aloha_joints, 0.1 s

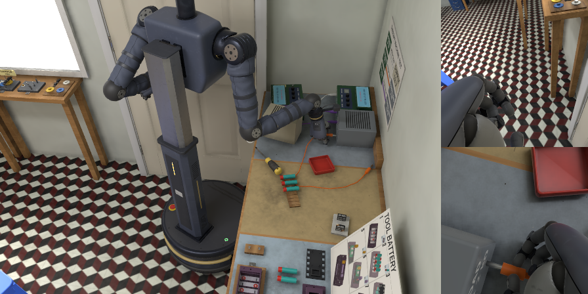R joints -13 13 27 102 4 -84 150, 354 -506 32, 67 -15 -73, -73 -29 -62, 2, tips 17 34 106, 18 57 108, 7 45 62, -10 43 56, -22 42 51. L joints -56 4 4 134 -35 -94 149, 93 393 84, 28 31 -91, 74 -67 0, 11, tips 17 -28 106, 18 -66 108, 7 -43 74, -10 -40 66, -21 -39 60. Torso joints 839. Base. Camera -1009 -1029 1311, 55 48 -68, 60 -79 -7
[-0.978, 0.070, 0.070, 2.336, -0.612, -1.638, 2.609, 0.12, 0.017, -0.028, 0.106, 0.018, -0.066, 0.108, 0.007, -0.043, 0.074, -0.010, -0.040, 0.066, -0.021, -0.039, 0.060, -0.231, 0.223, 0.469, 1.782, 0.063, -1.459, 2.615, 0.02, 0.017, 0.034, 0.106, 0.018, 0.057, 0.108, 0.007, 0.045, 0.062, -0.010, 0.043, 0.056, -0.022, 0.042, 0.051, 0.839, 0.000, 0.000, 0.000]

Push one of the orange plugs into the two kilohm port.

[-0.977, 0.069, 0.070, 2.336, -0.612, -1.638, 2.609, 0.12, 0.017, -0.028, 0.106, 0.017, -0.066, 0.107, 0.007, -0.044, 0.074, -0.010, -0.040, 0.066, -0.021, -0.039, 0.059, -0.227, 0.227, 0.470, 1.774, 0.065, -1.458, 2.613, 0.00, 0.018, 0.041, 0.103, 0.020, 0.050, 0.104, 0.007, 0.045, 0.062, -0.010, 0.043, 0.056, -0.021, 0.042, 0.051, 0.839, 0.000, 0.000, 0.000]
